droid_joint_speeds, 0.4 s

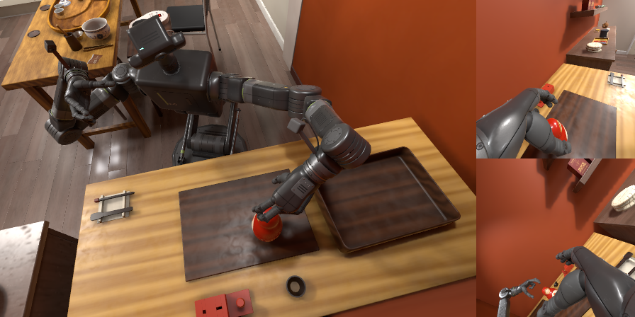R joints 91 38 -11 141 -114 79 -46, 417 -75 345, 14 99 6, 99 -14 -5, 96, tips 15 -12 123, 21 106 124, 4 106 125, -13 107 122, -28 104 102. L joints -34 121 81 51 130 -93 -8, 582 419 236, -18 -46 -87, -94 35 1, 79, tips 15 0 124, 24 -94 125, 6 -94 125, -10 -40 66, -22 -40 59. Torso joints 81. Base. Camera 825 419 795, -52 -14 -85, -18 98 -5

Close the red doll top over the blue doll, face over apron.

[0.00, 0.00, 0.00, 0.00, 0.00, 0.00, 0.00, 0.00, 0.000, 0.000, 0.000, 0.000, 0.000, 0.000, 0.000, 0.000, 0.000, 0.000, 0.000, 0.000, 0.000, 0.000, 0.000, 0.29, -0.19, 0.01, 0.45, -0.03, -0.07, 0.36, 0.17, 0.000, 0.000, 0.000, 0.000, 0.000, 0.000, 0.000, 0.000, 0.000, 0.000, 0.000, 0.000, 0.000, 0.000, 0.000, 0.000, 0.000, 0.000, 0.000]
